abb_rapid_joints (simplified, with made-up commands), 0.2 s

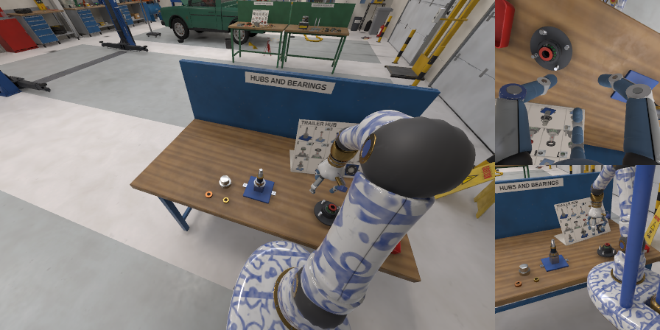R joints 13 14 -7 115 3 51 -88, 429 -125 191, 0 1 -100, 40 91 1, 71, tips 0 -44 146, 38 22 146, -38 22 146. Torso joints 578. Base. Camera 18 156 761, 67 4 -75, 6 -100 0
MoveAbsJ [13.2,13.7,-6.9,115.3,3.1,51.2,-87.9], v10, fine, tool0;
g_MoveTo 71.4;
Set_thumb [0.0,-43.6,146.1];
Set_index [37.8,22.1,146.4];
Set_middle [-37.7,22.1,146.2];
Set_torso [578.1];
Set_base [0.0,0.0,0.0];

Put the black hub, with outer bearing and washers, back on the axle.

MoveAbsJ [18.5,16.4,-8.8,116.4,3.5,47.7,-95.0], v300, fine, tool0;
g_MoveTo 71.9;
Set_thumb [0.0,-43.4,146.0];
Set_index [38.2,22.5,146.3];
Set_middle [-38.1,22.3,146.3];
Set_base [0.1,0.2,0.0];
